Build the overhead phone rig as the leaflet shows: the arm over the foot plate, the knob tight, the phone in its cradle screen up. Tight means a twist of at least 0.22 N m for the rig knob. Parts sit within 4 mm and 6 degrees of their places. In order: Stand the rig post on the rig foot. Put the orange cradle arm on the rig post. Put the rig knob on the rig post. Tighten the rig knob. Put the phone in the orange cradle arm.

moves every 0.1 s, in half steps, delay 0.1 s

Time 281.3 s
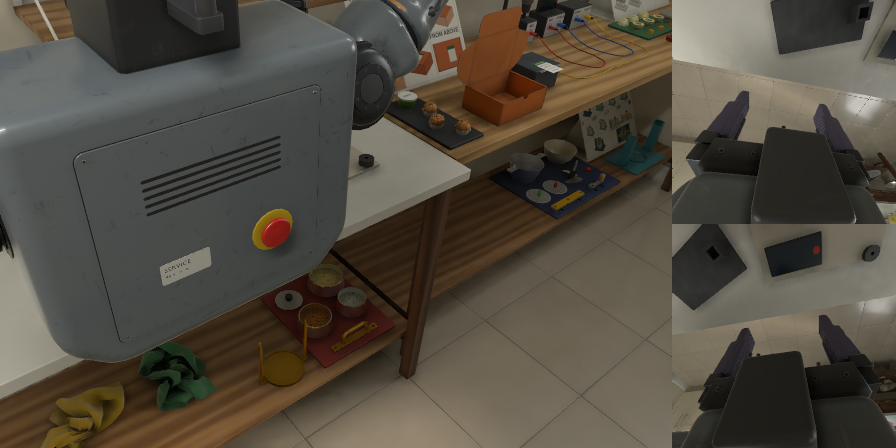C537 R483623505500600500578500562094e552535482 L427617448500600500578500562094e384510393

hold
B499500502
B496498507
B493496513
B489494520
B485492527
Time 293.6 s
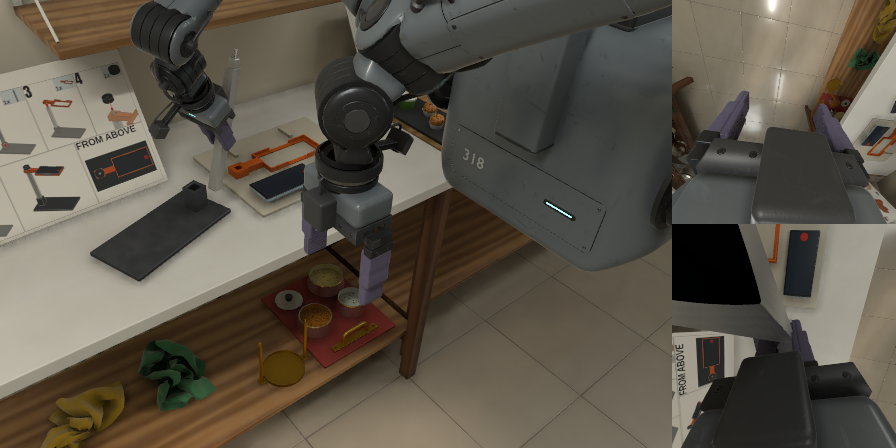C537 R451646503522586546584507446023e474541510 L508617381500600500439500579094e562510338

R457484507513500483500e450476408
R438488515514500481500e442480377
R437500513511498485500e447494380
R461514508507498494500e467502421
R487518507e484504460
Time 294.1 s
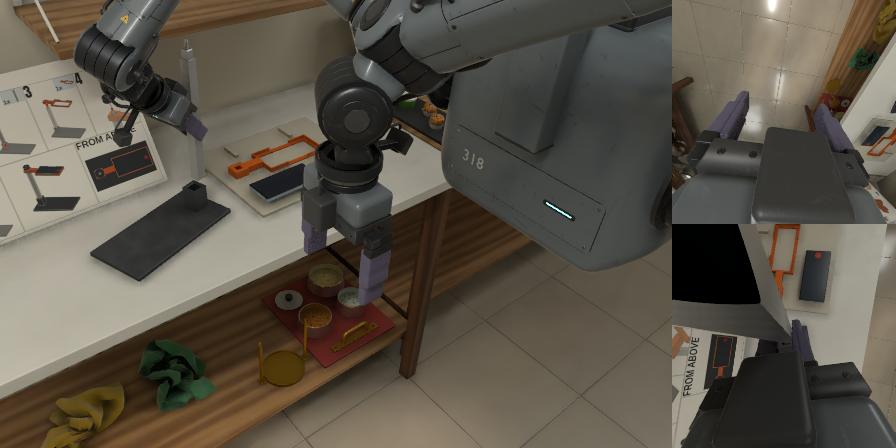C537 R437644505534576556585500448023e461538482 L507617381500600500439500579094e562510338

R497512505500500500500
R496504501
R498502500
hold
hold
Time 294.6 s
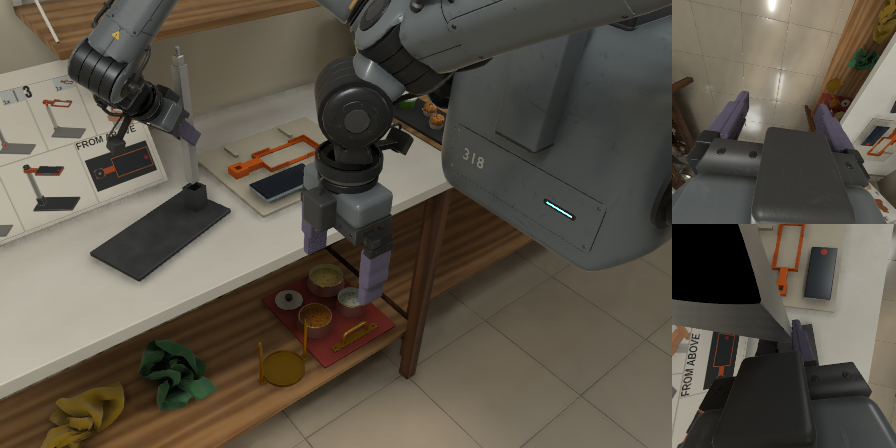C537 R436646506534575556585500448023e460539481 L508617381500600500439500579094e562510338

hold
hold
R500508500
R500518500
R500522500
R500524500
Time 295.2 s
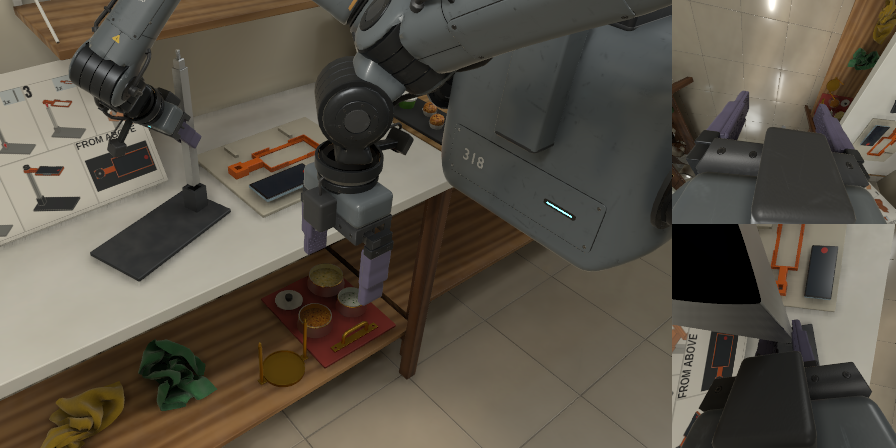C537 R436649506534575556585500448023e459541480 L508617381500600500439500579094e562510338

R500530500
R500538500
R500540500
R500536500
R500528500
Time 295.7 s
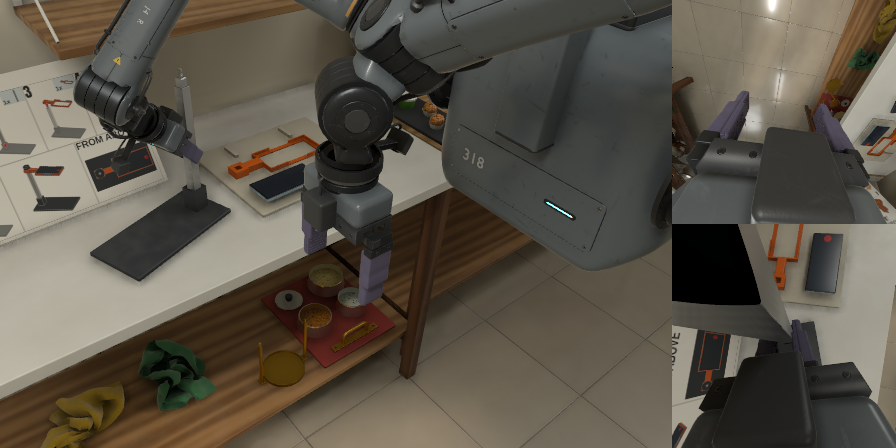C537 R436659506534575556585500448023e456548479 L508617381500600500439500579094e562510338

R500520500
hold
hold
R500500500500500500526
hold
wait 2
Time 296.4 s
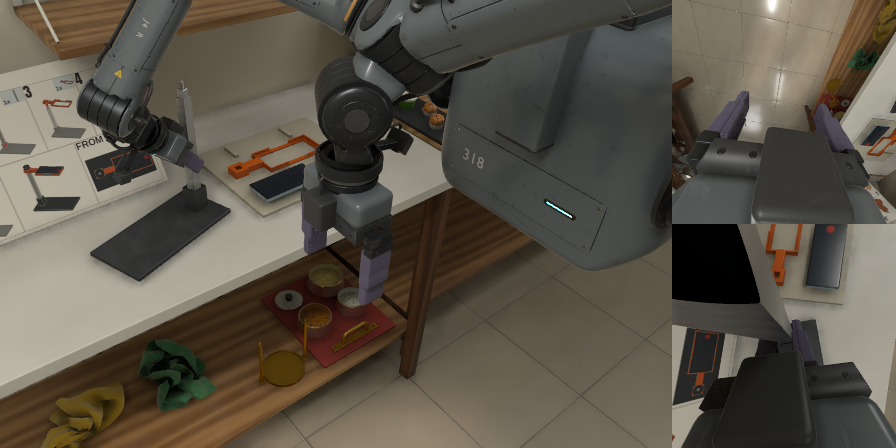C537 R436662506534575556585500448023e455550479 L508617381500600500439500579094e562510338

hold
hold
hold
hold
hold
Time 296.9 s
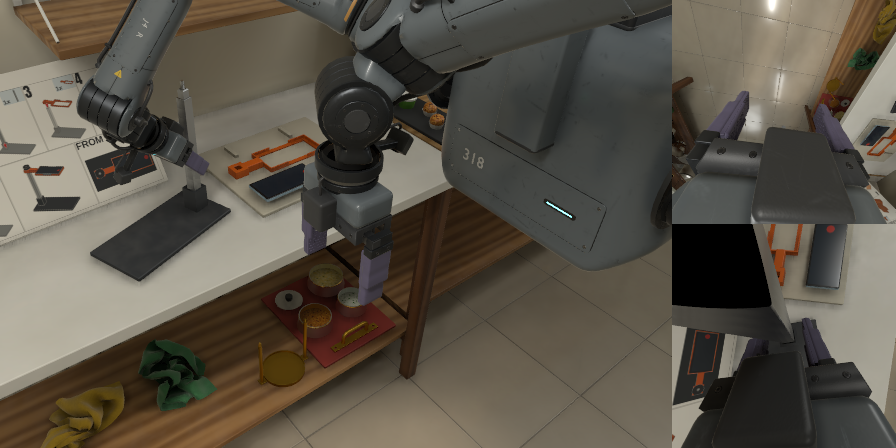C537 R436662506534575556585500448049e455550479 L508617381500600500439500579094e562510338

hold
hold
R494490493
R489480484
R484466473
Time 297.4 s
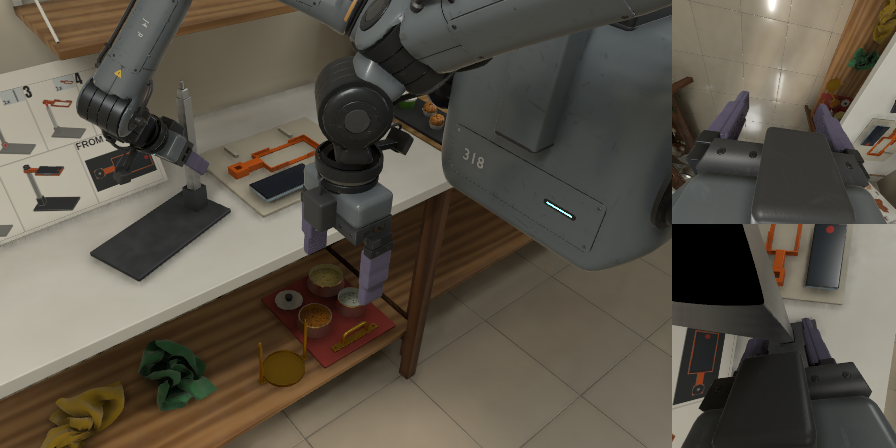C537 R435661505534575556585500448049e455548478 L508617381500600500439500579094e562510338

R481460469
R482464473
R488474480
R494486491
R500496498
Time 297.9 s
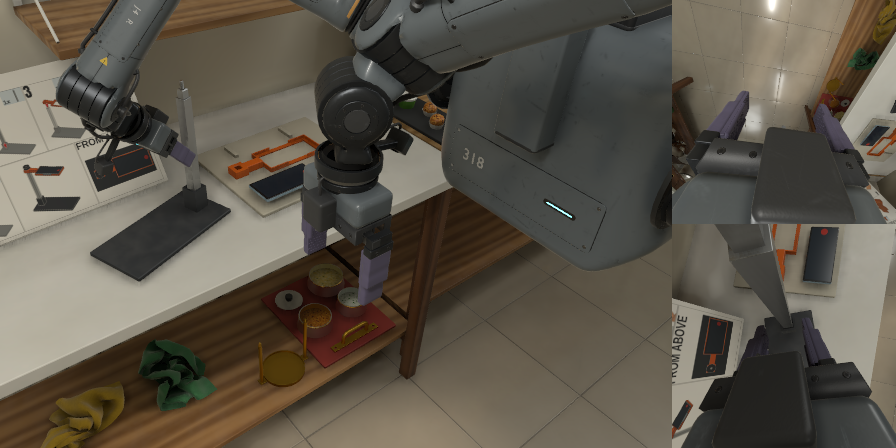C537 R431652498534575556585500448049e456544473 L508617381500600500439500579094e562510338

hold
hold
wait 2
R498500502 B501502499
R496500503500498500500 B502503498
R496500503 B503504497
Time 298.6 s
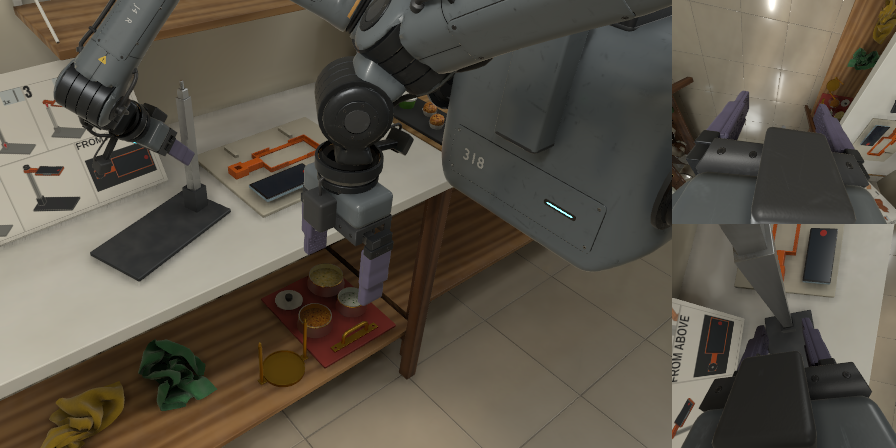C537 R431652498534575556585500448049e456544473 L508617380500600500439500579094e562510337

R495500505 B503505497
R493500507500498500500 B503506497
R493502507 B504507496
R493500507 B505508495
R491500508500498500500 B505509494
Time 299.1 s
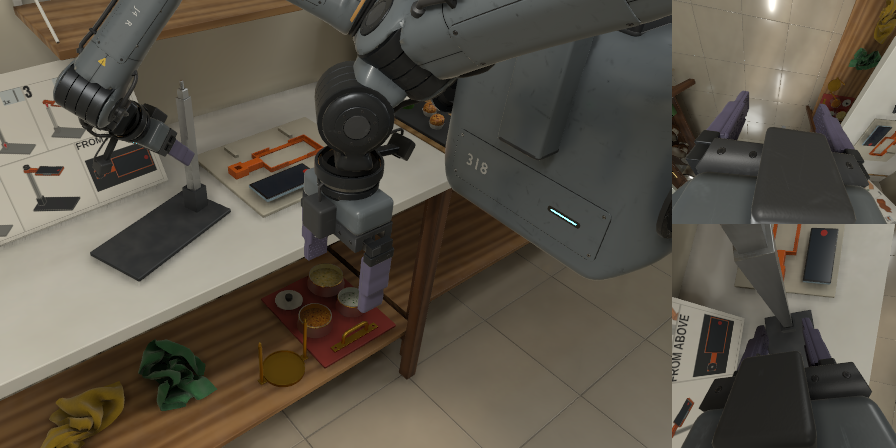C537 R431652498534575556585500448049e457545470 L507617377500600500441500580094e561510333

R490500510 B506510494
R490500512500496500500 B506511494
R488500511 B507512494
R488500513500498500500 B507512493
R488500513500496500500 B507512492
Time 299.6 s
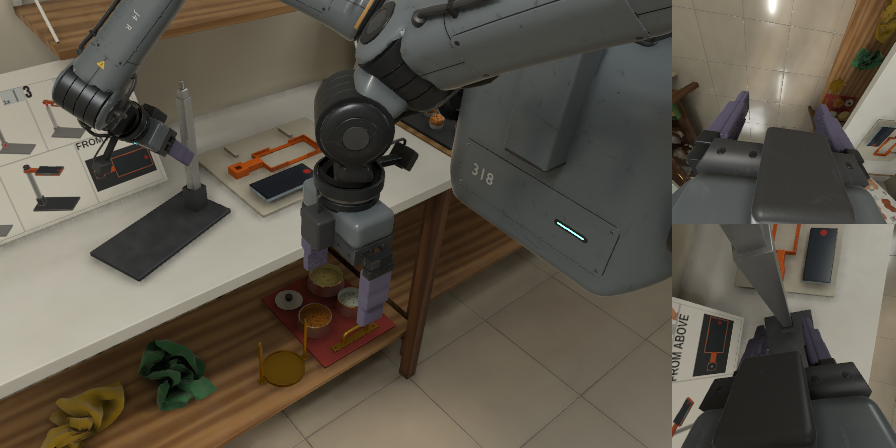C537 R431652498534575556585500448049e459545466 L507617372500600500443500582094e560510327

R488500513 B508513492
R488500513500498500500 B508514492
R486500513500496500500 B508514492
R487500515 B508514492
R487500515500496500500 B508514491
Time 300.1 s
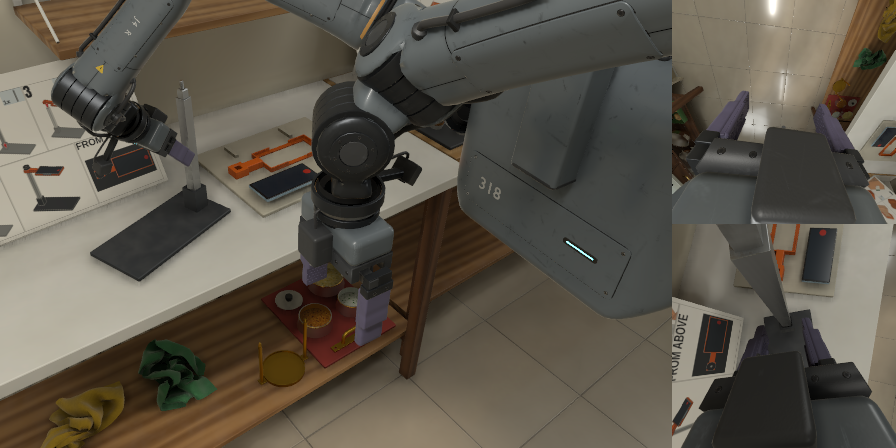C537 R431652498534575556585500448049e461547461 L507617366500600500445500584094e558510318

R486500513500496500500 B508514491
R487500515500496500500 B509514492
R487500515500496500500 B509514492
R486500513 B508514492
R489500515500496500500 B507514492
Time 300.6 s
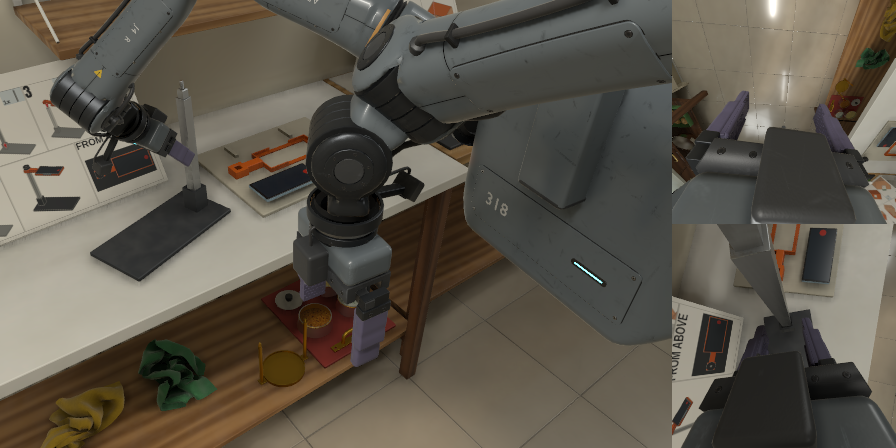C537 R431652497535575556585500448049e463548455 L506617359500600500448500585094e556510310

R489500515 B507513492
R486500513500498500500 B508512492
R486500513500498500500 B507512493
R488500513500496500500 B507512493
R492500512 B506511494
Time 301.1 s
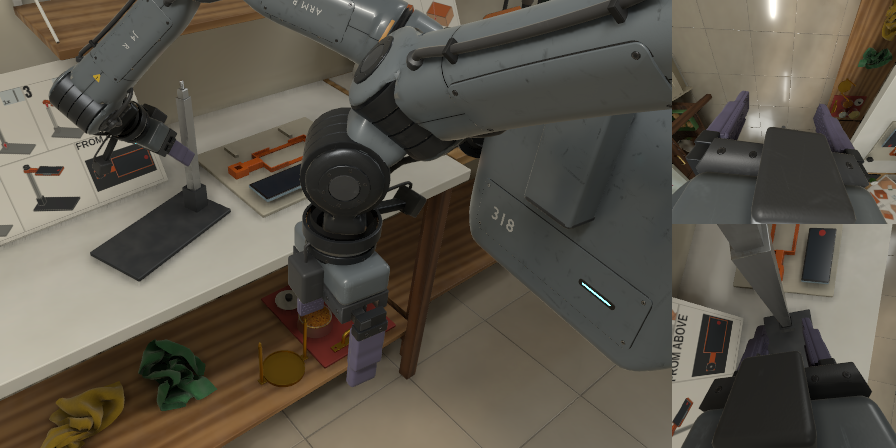C537 R432652498535575556585500448049e464550450 L506617353500600500450500587094e554510303

R490500510500498502500 B506510494
R491500508500498502500 B505509495
R493500507500498500500 B505508495
R493500507 B504507496
R493498507502498500500 B503506496
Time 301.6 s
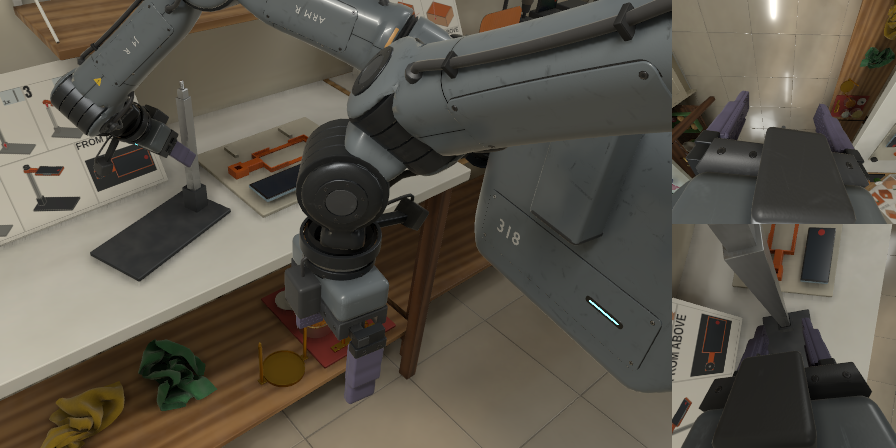C537 R432652497534575556585500448049e465551446 L505617349500600500452500588094e552510298

R497500507 B503505497
R499500504 B502503498
R496500503 B502502499
B501502499
hold
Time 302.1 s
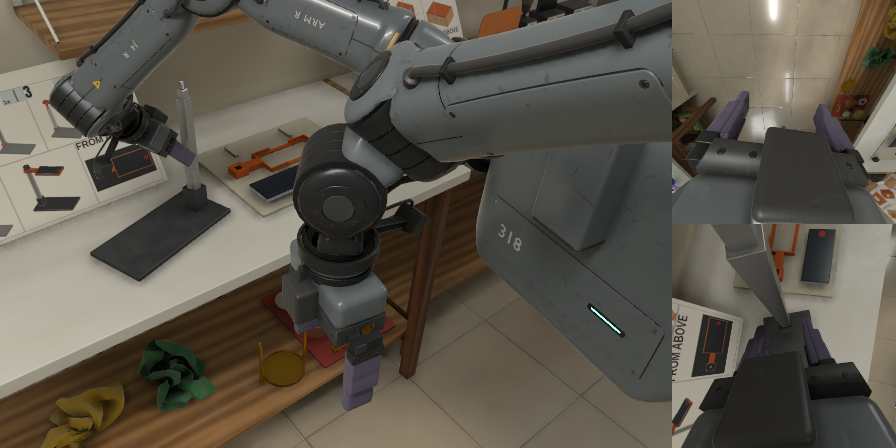C537 R432652497535575557585500448049e465552445 L505617347500600500453500588094e551510296

hold
hold
hold
hold
R500486488e503492504
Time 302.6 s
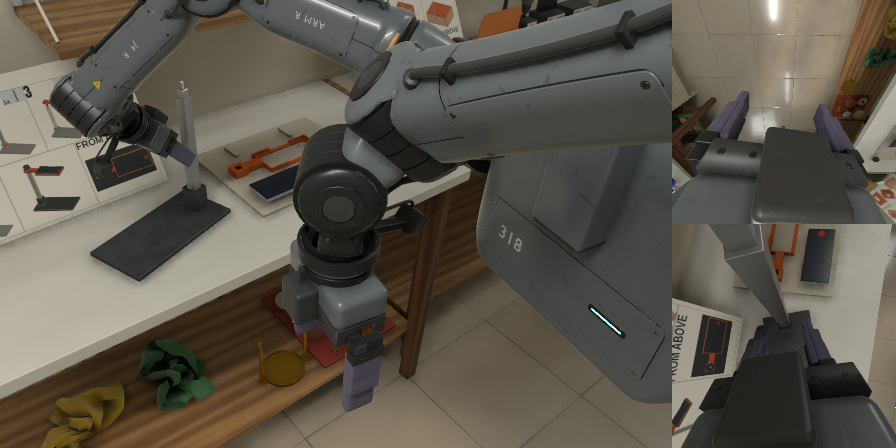C537 R432652497535575557585500448049e465552445 L505617347500600500453500588094e551510296

R505474473e510480508
R528472457e520460516
R561476451498502500500
R588492459492504510500e558432562
R603512475483508518500e581440596
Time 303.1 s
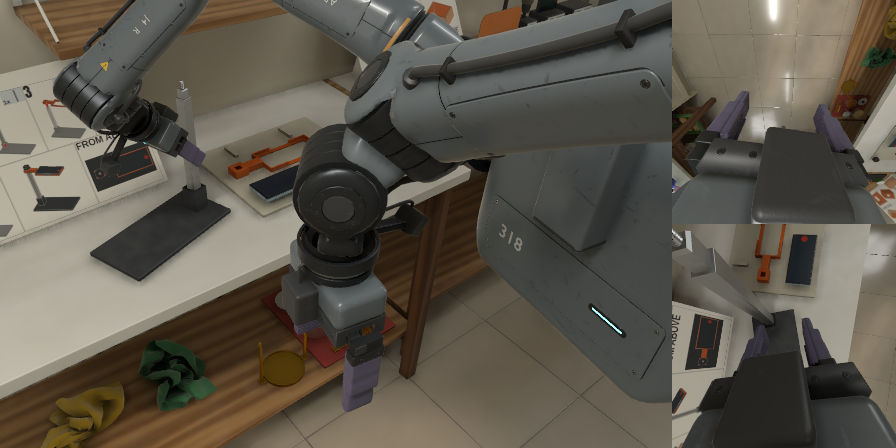C537 R444646487532578554585502447049e474539453 L505617347500600500453500588094e551510296

R605530493474512524500e594446599
R599540506469514527500e595446576
R587546527467518527500e599458572
R574550550465520528500e600482577
R553552571463518528500e593500573
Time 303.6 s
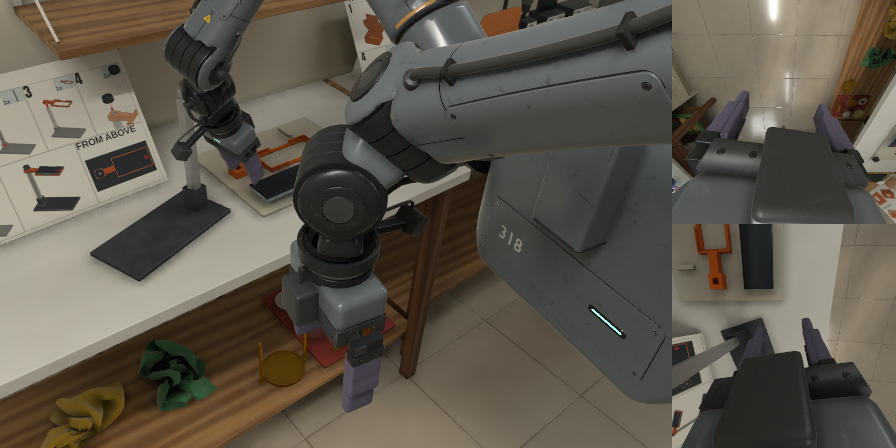C537 R469657492516595526575506434049e500528476 L505617347500600500453500588094e551510296

R532552587463518528500
R512546600468516523500
R496542607479512515500
R482538612489506506500
R472536612496502503500
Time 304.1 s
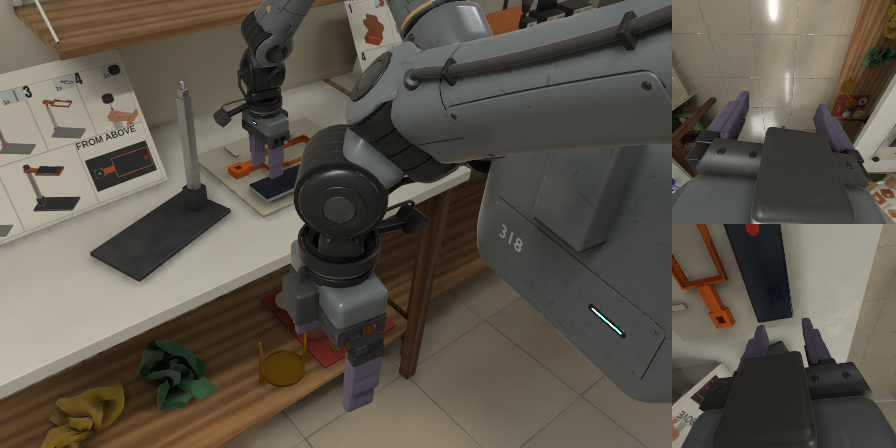C537 R471670519500600500566500425049e510539490 L505617347500600500453500588094e551510296

R463532608
R457530601
R464526581
R474522554
R484514530
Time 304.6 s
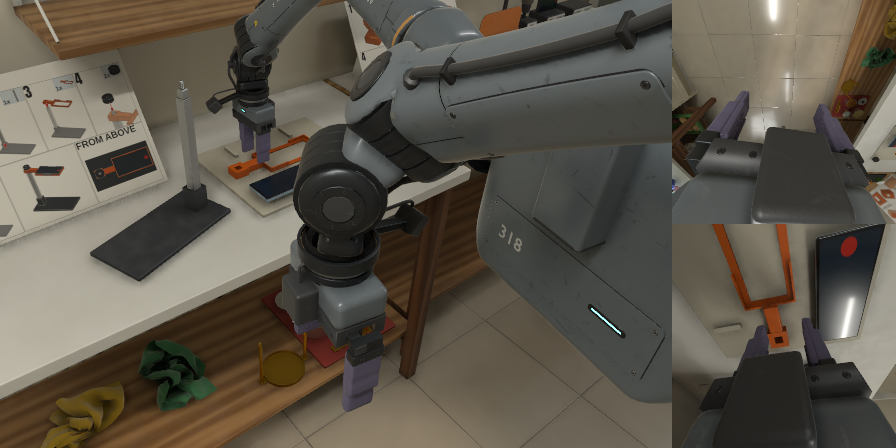C537 R461678542500600499566500424049e503560494 L505617347500600500453500588094e551510296

R494506511
hold
R500500500500500500500
hold
hold
R498508500
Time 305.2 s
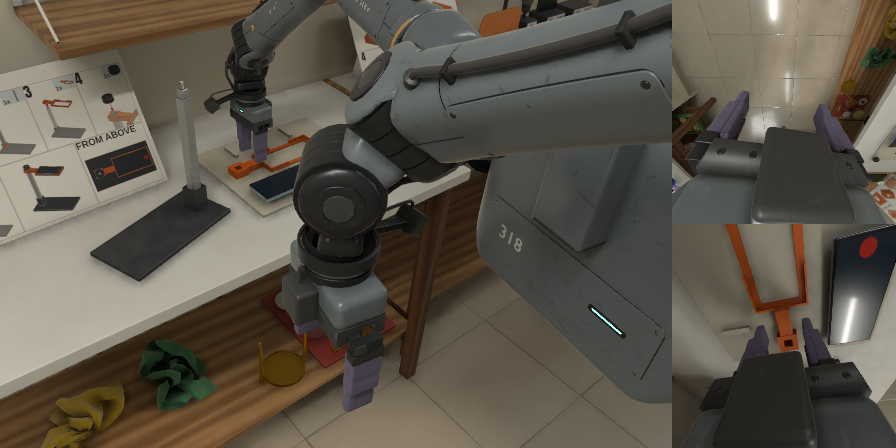C537 R461679544500600500565500424049e502562494 L505617347500600500453500588094e551510296

R498518498
R500528498
R500532500
R500530500
R500522500
